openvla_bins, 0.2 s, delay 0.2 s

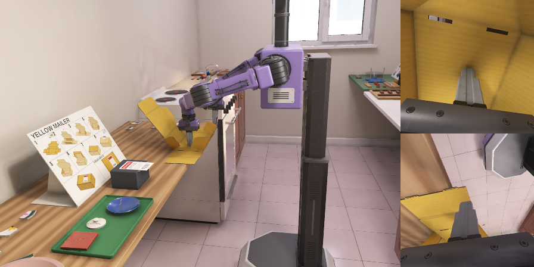R 83 -69 2040, -6 99 -10, 97 3 -25, 0. L -52 49 1802, 4 95 30, -98 -3 22, 0. Base. Camera 1439, -5 -95 -30

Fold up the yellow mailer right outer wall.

129 150 142 122 126 129 0 128 128 128 128 128 128 0 128 128 128
